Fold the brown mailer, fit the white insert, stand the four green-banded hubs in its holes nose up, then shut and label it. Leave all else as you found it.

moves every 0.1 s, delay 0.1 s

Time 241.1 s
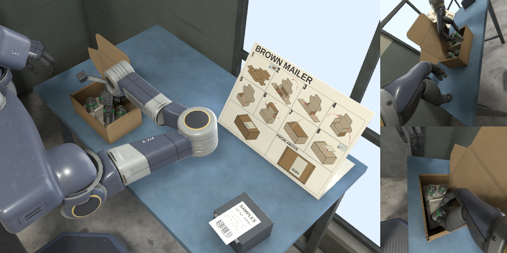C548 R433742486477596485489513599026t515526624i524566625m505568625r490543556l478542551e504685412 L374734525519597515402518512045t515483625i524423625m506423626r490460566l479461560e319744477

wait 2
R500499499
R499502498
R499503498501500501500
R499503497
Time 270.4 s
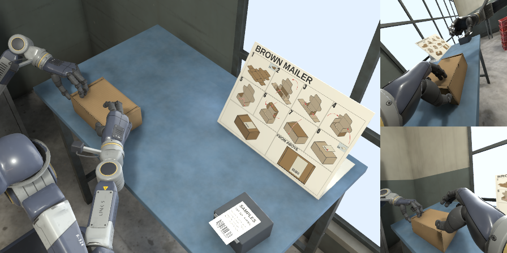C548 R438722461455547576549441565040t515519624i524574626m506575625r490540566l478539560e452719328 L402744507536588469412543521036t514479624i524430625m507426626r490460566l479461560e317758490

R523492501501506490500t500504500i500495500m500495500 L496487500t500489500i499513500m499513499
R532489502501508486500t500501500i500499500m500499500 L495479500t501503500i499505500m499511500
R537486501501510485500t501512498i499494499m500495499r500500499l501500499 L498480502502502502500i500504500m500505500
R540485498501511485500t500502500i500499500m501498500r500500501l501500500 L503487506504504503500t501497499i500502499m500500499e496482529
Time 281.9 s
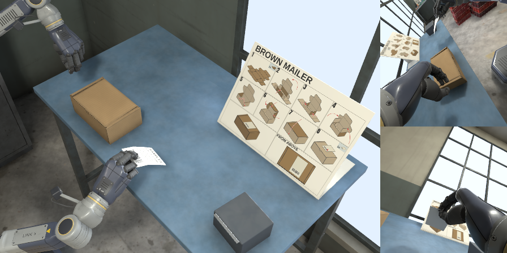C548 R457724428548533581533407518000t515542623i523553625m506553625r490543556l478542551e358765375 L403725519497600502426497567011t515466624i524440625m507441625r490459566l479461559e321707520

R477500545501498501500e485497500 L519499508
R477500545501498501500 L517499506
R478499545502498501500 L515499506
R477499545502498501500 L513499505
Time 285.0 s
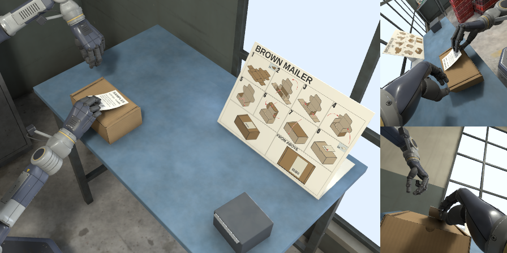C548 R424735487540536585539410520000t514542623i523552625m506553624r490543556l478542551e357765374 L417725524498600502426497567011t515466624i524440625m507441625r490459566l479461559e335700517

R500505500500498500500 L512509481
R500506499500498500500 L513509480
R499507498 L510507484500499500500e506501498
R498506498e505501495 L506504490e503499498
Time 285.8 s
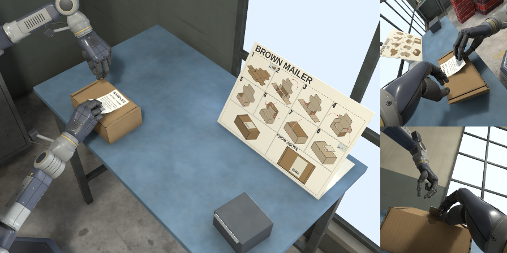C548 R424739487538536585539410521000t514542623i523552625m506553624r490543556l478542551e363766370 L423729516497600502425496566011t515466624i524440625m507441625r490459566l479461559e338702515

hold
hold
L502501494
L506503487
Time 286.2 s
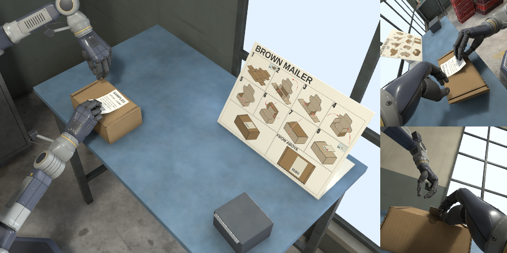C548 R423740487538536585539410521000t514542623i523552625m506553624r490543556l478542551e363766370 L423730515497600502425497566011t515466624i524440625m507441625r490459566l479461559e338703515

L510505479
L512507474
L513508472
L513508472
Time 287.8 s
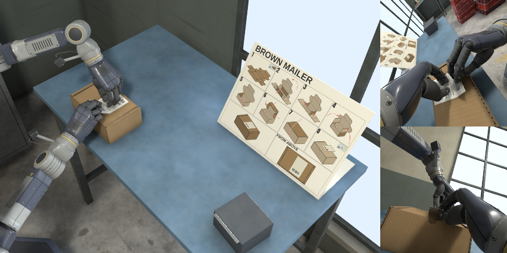C548 R424740487538536585539410521000t514542623i523552625m506552624r490543556l478542551e363766370 L432741495497600502425497566011t515466624i524440625m507441625r490459566l479461559e343710510

L500501499
hold
L500502499
L499502499
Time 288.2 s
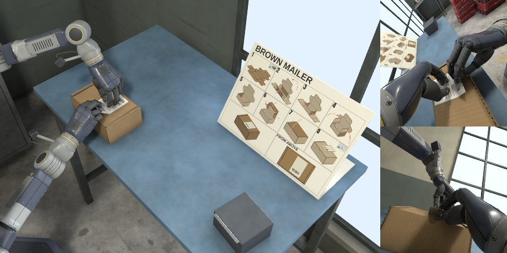C548 R424740487538536585539410521000t514541623i523552625m506552624r490543556l478542551e363766370 L432741495497600502425497566010t515466624i524441625m507441625r490459566l479461559e343711510

hold
L499503500501500500500
Li500499501
hold
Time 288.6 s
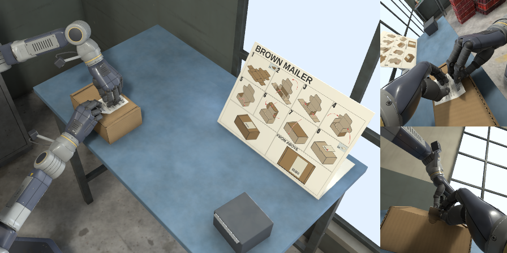C548 R424740487538536585539410521000t514541623i522552625m506552624r490543556l478542551e363766370 L432741495498600502425497566010t515466624i524441625m507441625r490459566l479461559e343711510

hold
L500502501
L502502503
L504502505
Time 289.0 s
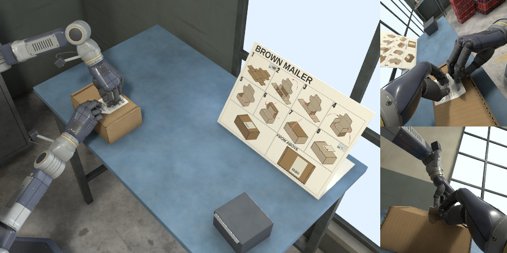C548 R424740487538536585539410521000t514541623i522552625m506552624r490543556l478542551e363766370 L433741496498600502425497566010t515466624i523442625m507441625r490459566l479461559e343710510

L506503506i501497501
L507503507
L508502508
L508503509i500496501
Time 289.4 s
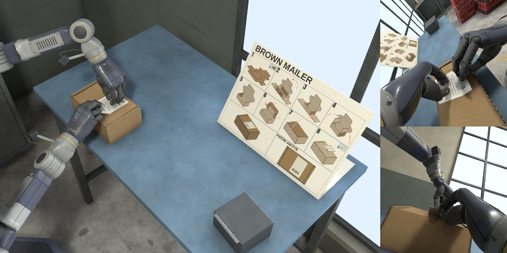C548 R424740487538536585539410521000t514541623i522552625m506552624r490543556l478542551e363766370 L436741499497600502425497566010t515466624i524442625m507441625r490459566l479461559e347708509

L508503509
L508503509i500496501
L507503508m499499501
hold
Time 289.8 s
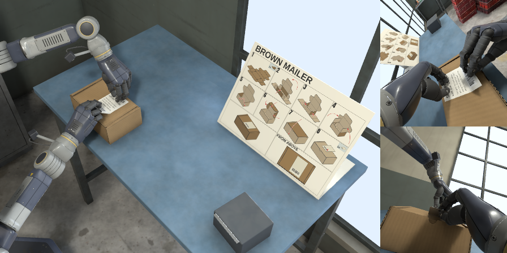C548 R424740487538536585539410521000t514541623i522552625m506552624r490543556l478542551e363766370 L440741502498600502425497566010t515466624i524441625m506441625r490459566l479461559e350706506

hold
Lm500499501
L500503501i500496501
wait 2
R499500499 Li500496500m501499501
hold
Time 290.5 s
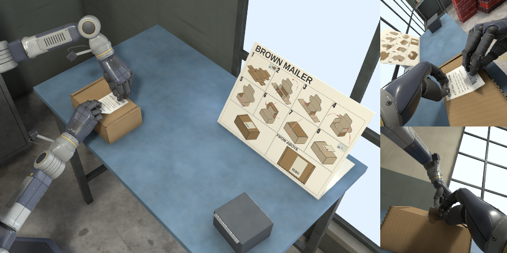C548 R424740487538536585539410521000t514542623i522552625m506552624r490543556l478542551e363766370 L440741502498600502425497566011t515466624i523440625m506441625r490459566l479461559e351706506

Lm501498501
Li501498501m500498501
Li501499501
hold
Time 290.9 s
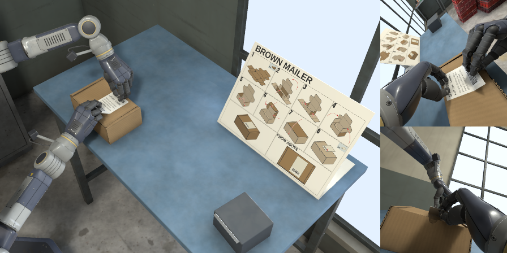C548 R424740487538536585539410521000t514542623i522552625m506552624r490543556l478542551e364766370 L440741503498600503425497566011t515466624i524439626m506441625r490459566l479461559e351705506

Li501500501m500498501
hold
Rt501511496m499494497 Lm500498501
Rt501505498i500496498m500497498 L498504499
Rt500499500i500501500m501500500 Li500500499
Rt500498500i500502500m500502500 Lm500498500
Rt500497500i500503500m500503500
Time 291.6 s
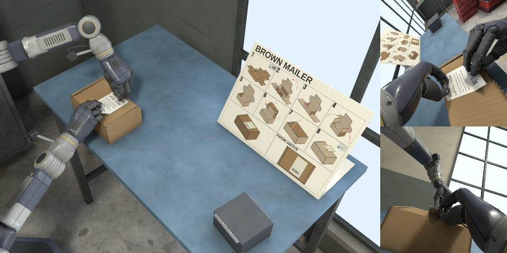C548 R424740487538536585539410521000t514540624i523553625m507553625r490543556l478542551e363766370 L440741502498600503425497566011t515466624i524440625m506440625r490459566l479461559e351706506

Rt500497500i500504500m500504500
Rt500491500i500509500m500509500r500498502l500499502 Li500501501
Rt501489501i500509501m500509501r500499504l500499503
Rt501487501r500497504l501498506 Lm500499501
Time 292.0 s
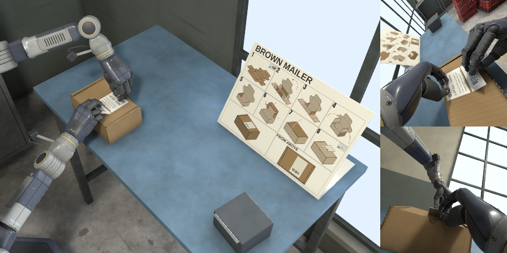C548 R424740487538536585539410520008t514537623i523560625m506560624r490542557l478541552e363766370 L440741502498600502425497566012t515466624i524440625m506439625r490459566l479461559e351706506

Rt501487501i501503501r500499506l501499504
Rt501487501i501501500r500499503l500500503 Lm500501500
Rt500486501r500500502l500500502
Rt500485501r500500502 Lm500501500
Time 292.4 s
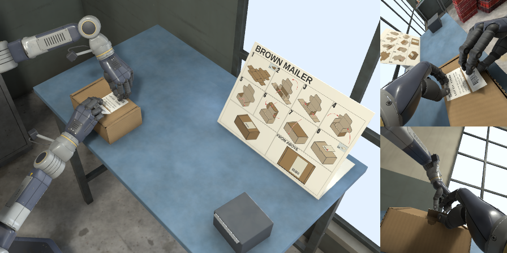C548 R424739487538536585539410520016t516534623i524564625m506564625r490540563l478540557e363766370 L440741502498600502425497566011t515466624i524441626m506440625r490459566l479461559e351706506

Rt499484501 Lm500501500
Rt499484502r500500502l501500501
R497504500t498483502r500500502
R496504499t498483502l500500501 Li500500499
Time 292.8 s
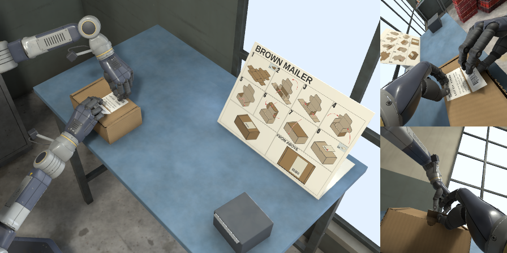C548 R424739486538536585539410520017t517532623i524564625m506564625r490540565l479540558e362766370 L440741502498600502425497566011t515466624i524441626m506441625r490459566l479461559e351706506

R494504497500499500500t498483502l500499501
R492504493t497483502
R490502489t497482501 Li499500500
R489500485t497482501
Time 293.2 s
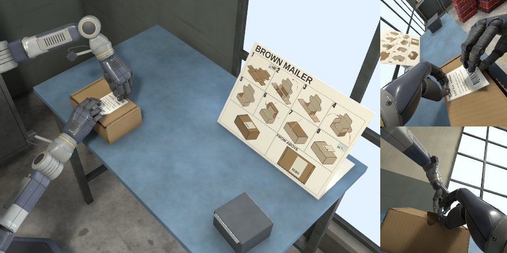C548 R422739484538535586539410520019t516530624i524565625m506564625r490540566l479539559e360765367 L440741502498600502425497566010t516466624i524441625m506441625r490459566l479461559e351706506

R494498482 Lm500498501
R502497480t497484501 Lt498500500i500499501
R509494477
R514492474t494490500 Li501497501m500500499
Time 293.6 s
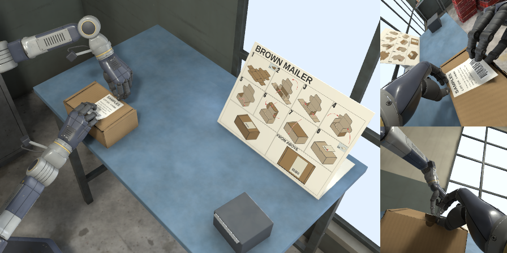C548 R421737477537535586539410520028t518521625i524565625m506564625r490540566l479539560e358765361 L440741503498600502425497566009t515466624i523442624m506440626r490459566l479461559e351706506

R516491474t495495500 Li501497501
R517491476t497500500 Li501496502
R517490478t501511500 Li501495502
R518490479t503513499 Li501494502
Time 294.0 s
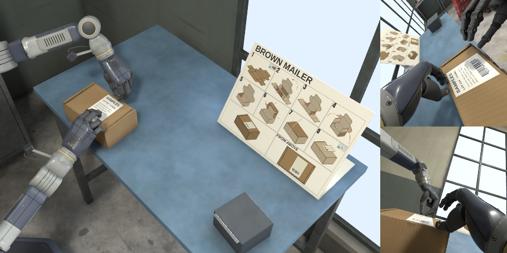C548 R428733466537536586539410521034t512515625i524565625m506564625r490540566l479539560e363764353 L440741502498600503425497566009t515466624i523444625m506440625r490459566l479461559e351706506

R519491478t503511499
R521490478 Li502493502
R523489477e514497489
R525488475500501500500e512497489 Li502492502
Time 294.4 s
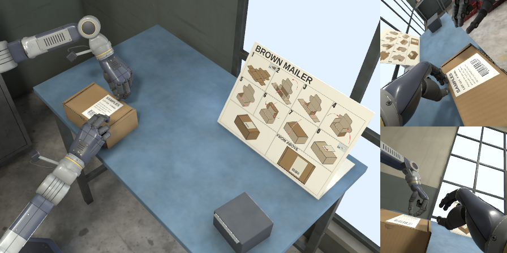C548 R437729457537536586539410521022t515528624i524565625m506564625r490540566l479539560e370763346 L440741503498600503425497566009t515466624i523443625m506440625r490459566l479461559e351706506

R531486469t500501500e517495485
R528486472e518495486 Li501492502
R521488479 Li501492502
R513493487 Li501491502
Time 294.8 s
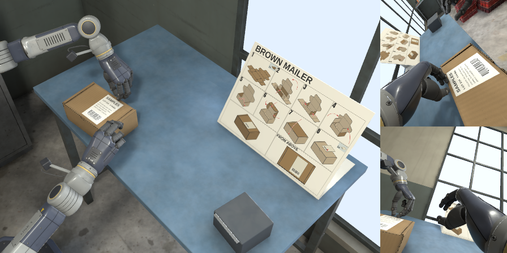C548 R448723446537536585539410521021t515529625i524565625m506564625r490540566l479539560e376761341 L440741503498600503425496566009t515466624i524443625m506440625r490459566l479461559e351706506

R505497494
Li502490503
hold
hold
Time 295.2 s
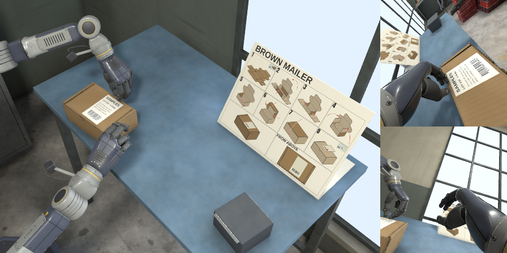C548 R450722444538536585539410521021t515529625i524565625m506564625r490540566l479539560e377761341 L440741503498600503425496566010t515466624i524442625m506440625r490459566l479461559e351706506

hold
Li502490502
R500500500 Li502489502
hold
Li502489503
R499500500
hold
L500503498
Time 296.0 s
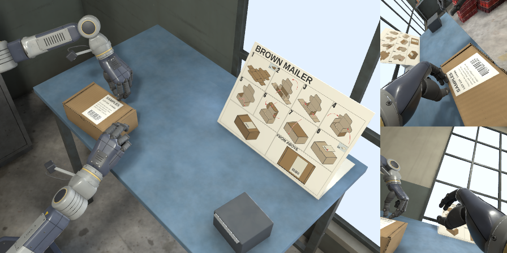C548 R450722444538536585539410521021t515529625i524565625m506564625r490540566l479539560e377761341 L440741503498600503425496566010t515466624i524441625m506440625r490459566l479461559e351705506

L500500499
L499497498i501489502
L495494495500499500500i501492501
L491492491500497500500i500497500
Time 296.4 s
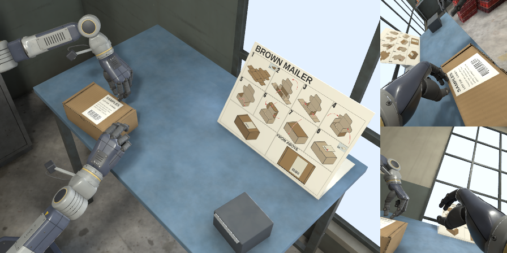C548 R451722444538536585539410521021t515529625i524565625m506564625r490540566l479539560e377761341 L440740502497600503425496566014t515466624i525432627m506440625r490459566l479461559e350706507

L486493486500495500500i499506499
L484497483500494500500i499509498
L485500484500495500500i499508498
L488503487500497500500
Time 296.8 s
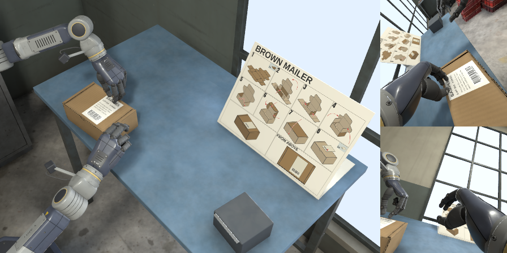C548 R450722444538536585539410521021t515529625i524565625m506564625r490540566l479539560e377761341 L434738496497600503420496560012t514466624i524438626m506440625r490459566l479461559e343710510

L491504490
L492505491
L493504493e495502502
L495503495
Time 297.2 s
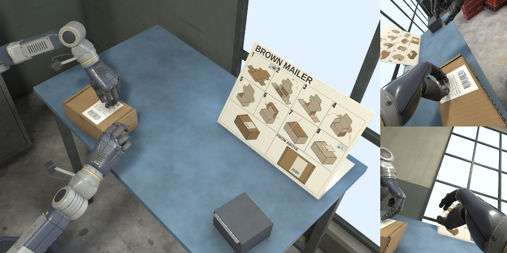C548 R451722444538536585539410521021t515529625i524565625m506564625r490540566l479539560e377761341 L430740492497600503419496559011t514466624i524440625m506440625r490459566l479461559e340713512

hold
hold
hold
L499499499
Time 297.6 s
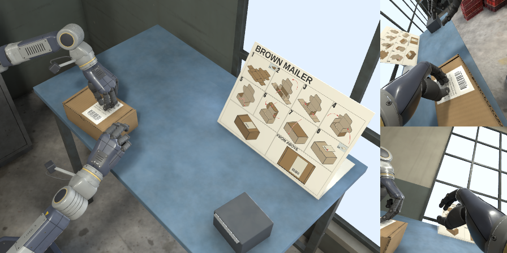C548 R451722444538536585539410521021t515529625i524565625m506564625r490540566l479539560e377760341 L430741491497600503419496559011t514466624i524440625m506440625r490459566l479461559e339713512

hold
L499502499500499500500
L499506499499499500500
L498506499
L497507499m500500501
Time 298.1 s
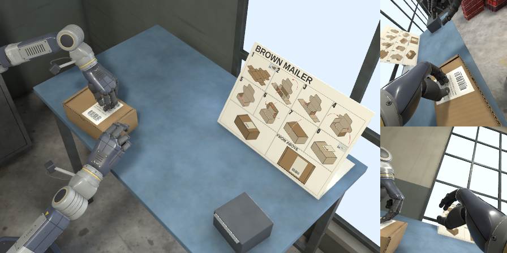C548 R450722444538536585539410521021t515529625i524565625m506564625r490540566l479539560e377760341 L430741491498600502419497558010t514466624i523441625m506441624r490459566l479461559e339714512

L496507497t501496499i500501500
R500500500 L494506495t502490497i500503499m500503499r500500497l500500498
L492506492t503486495i499505498m500505498l501500497
L490505491t502491497i500503499m500503499r500500497
